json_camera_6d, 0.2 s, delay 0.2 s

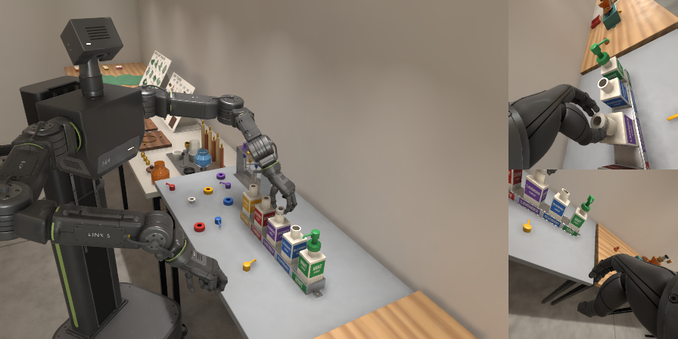R -116 278 906, -4 89 46, 99 -2 12, 44, tips 12 11 105, 20 68 105, 5 68 105, -8 33 55, -18 32 50. L 85 122 1226, -5 88 47, -85 -29 44, 29, tips 12 -18 104, 20 -58 106, 5 -60 105, -8 -35 52, -18 -33 48. Base. Camera 829, 4 -89 -45
{"right": {"position": [-0.116, 0.278, 0.906], "rotation": [-0.116, -0.459, 0.881, 0.992, -0.017, 0.122], "gripper": 0.044, "thumb": [0.012, 0.011, 0.105], "index": [0.020, 0.068, 0.105], "middle": [0.005, 0.068, 0.105], "ring": [-0.008, 0.033, 0.055], "little": [-0.018, 0.032, 0.050]}, "left": {"position": [0.085, 0.122, 1.226], "rotation": [-0.523, 0.379, -0.764, -0.851, -0.287, 0.440], "gripper": 0.029, "thumb": [0.012, -0.018, 0.104], "index": [0.020, -0.058, 0.106], "middle": [0.005, -0.060, 0.105], "ring": [-0.008, -0.035, 0.052], "little": [-0.018, -0.033, 0.048]}, "base": [0.000, 0.000, 0.000]}

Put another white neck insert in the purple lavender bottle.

{"right": {"position": [-0.116, 0.278, 0.906], "rotation": [-0.116, -0.458, 0.881, 0.992, -0.017, 0.122], "gripper": 0.045, "thumb": [0.013, 0.011, 0.105], "index": [0.020, 0.068, 0.105], "middle": [0.005, 0.068, 0.105], "ring": [-0.008, 0.033, 0.055], "little": [-0.018, 0.032, 0.049]}, "left": {"position": [0.085, 0.114, 1.223], "rotation": [-0.523, 0.378, -0.764, -0.851, -0.287, 0.440], "gripper": 0.037, "thumb": [0.012, -0.015, 0.104], "index": [0.020, -0.064, 0.106], "middle": [0.005, -0.063, 0.105], "ring": [-0.008, -0.034, 0.053], "little": [-0.018, -0.033, 0.048]}, "base": [0.000, 0.000, -0.001]}
